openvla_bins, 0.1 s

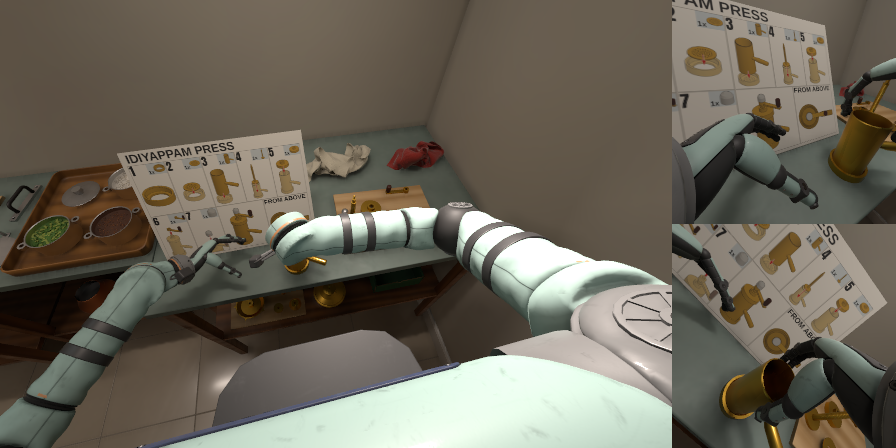R -107 48 634, 0 56 83, -23 -80 55, 64, tips 13 1 104, 20 77 105, 5 77 105. L -244 83 648, 76 29 58, 11 82 -56, 81, tips 13 7 104, 20 -86 105, 5 -86 105. Base. Head -13 54. Camera 662, 1 -56 -83

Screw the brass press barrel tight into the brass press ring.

128 128 128 128 128 128 202 128 128 128 128 128 128 128 128 128 128 128 128 128 128 128 255 128 128 128 128 128 128 128 128 128 128 128 128 128 128
